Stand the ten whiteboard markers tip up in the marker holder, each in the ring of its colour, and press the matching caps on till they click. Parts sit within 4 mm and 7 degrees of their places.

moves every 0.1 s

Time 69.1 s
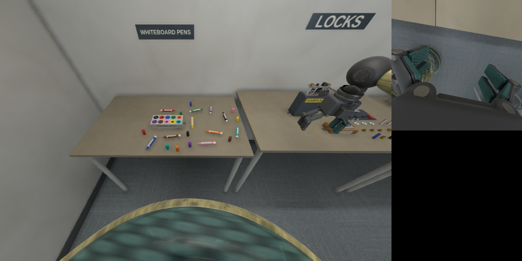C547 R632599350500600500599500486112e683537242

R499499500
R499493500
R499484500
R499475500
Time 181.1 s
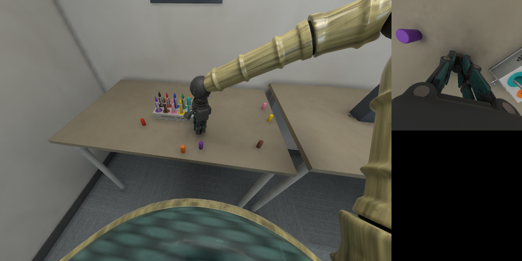C547 R509621371500600501464499593017e603502327

R498491501e502500499
R495480503500499500500e502497497
R491465507500496500500e500492494
R486453511500491499500e497491494
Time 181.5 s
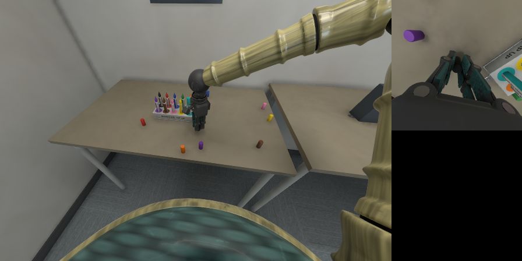C547 R507613372500600501461499592017e603501325

R480448517500484499500
R475450521499479500500
R468455526499476500500
R463462530500475500500e473509517
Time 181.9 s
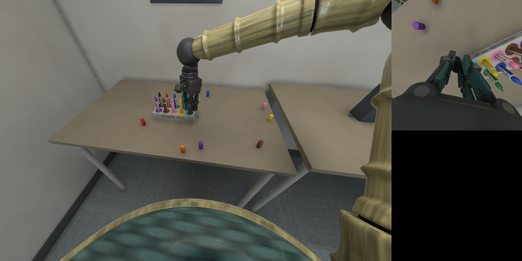C547 R496591381500600500437500577017e597499327

R459471535500475500500e466514522
R456480538500475500500e459517524
R453488539501475500500e454520525
R452494539501475500500e450523524
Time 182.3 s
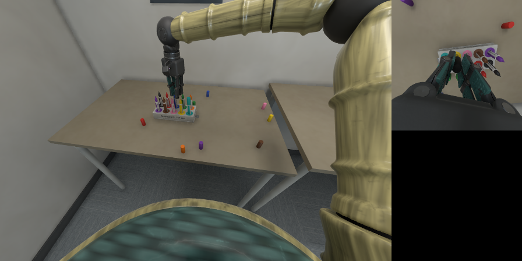C547 R478581396501600500413501549017e580506336

R451498541501476500500e446526523
R453501540501478501500e445527520
R457505536501483501500e448526515
R463508530501489500500e452524511
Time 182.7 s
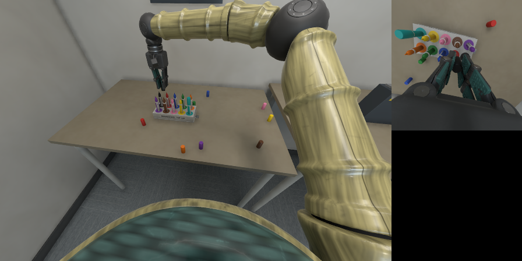C547 R461581411500600499402501522017e557518345

R474512521501494500500
R485512512
R495508506
hold
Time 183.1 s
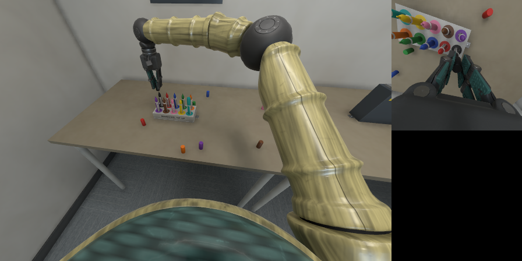C547 R451585419500600500401500515017e547524347

hold
hold
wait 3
R500506499501500500500
R501513499
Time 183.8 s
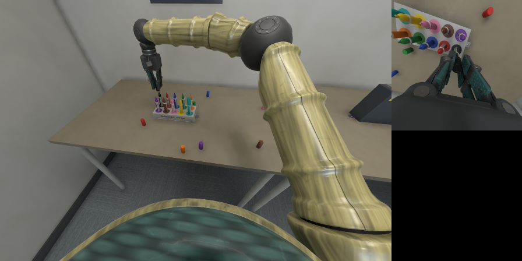C547 R451586419500600501401500515017e547524347

R501517499501500500500
R501516500
R500515500
R500513500
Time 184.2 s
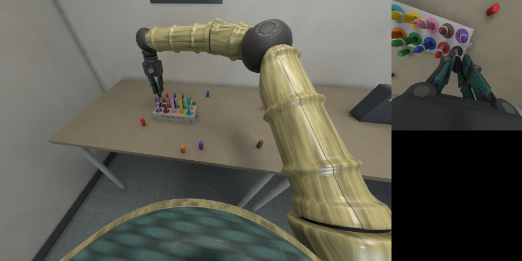C547 R451593419500600501401500515017e548526348

R500511500e501507503
R500508500e502506502
R500509500e501505502
R500512500e501505502
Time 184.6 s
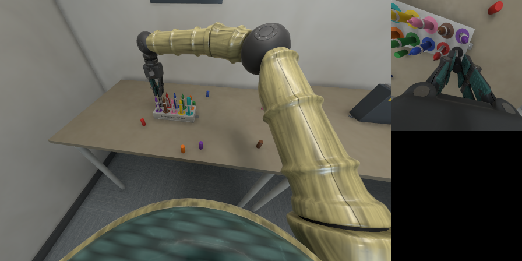C547 R451595419500600502401500515017e548527349

hold
hold
R499506500
R499499500
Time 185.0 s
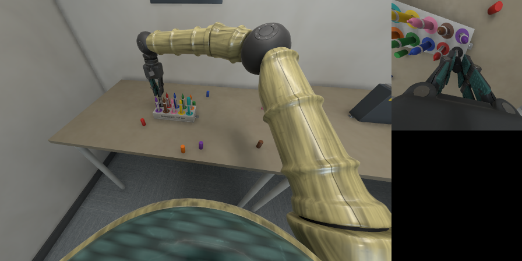C547 R451595419500600502401500515017e549527349

R500493500
R500488500
R500490500
hold
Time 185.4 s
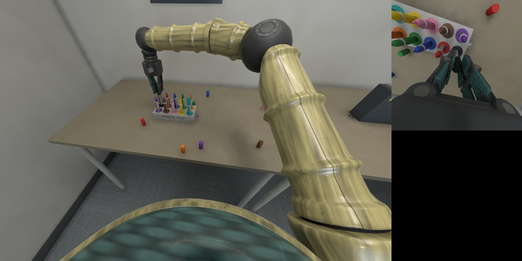C547 R451592419500600502401500515017e548525348

R500500500
hold
hold
hold
hold
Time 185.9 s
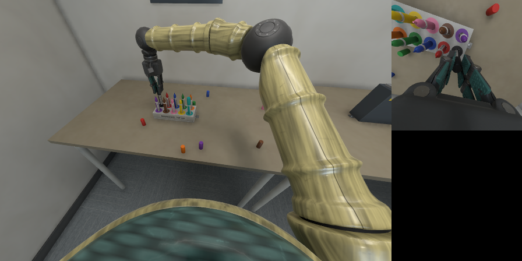C547 R451592419500600501401500515017e548525348

R500506500
R500511499
R500510500
R500505500500500500513
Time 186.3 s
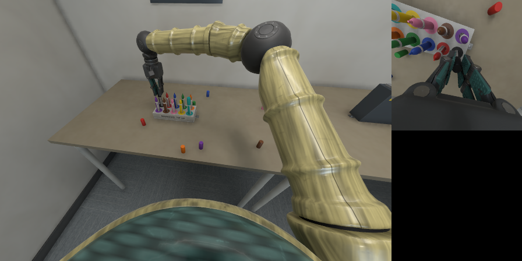C547 R451595419500600501401500515017e548526348

hold
hold
hold
R500498500
